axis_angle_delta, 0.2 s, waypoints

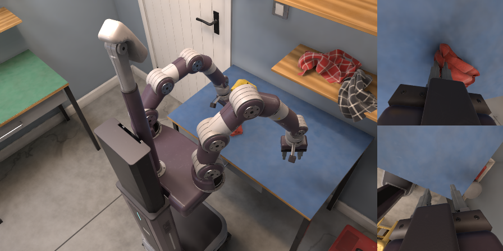R 378 -362 952, 14 1 -99, 63 -78 8, 50. L 508 84 785, 7 -19 -98, -21 -96 17, 9. Base. Camera -384 -659 2066, 41 50 -76, 70 -71 -9

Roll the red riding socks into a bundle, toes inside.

right position: 0.0 0.0 0.0
left position: -0.1 -0.4 -0.2; rotation: -0.19 0.76 -0.62 0.1; gripper: 0.4
base: 0.0 0.0 0.0
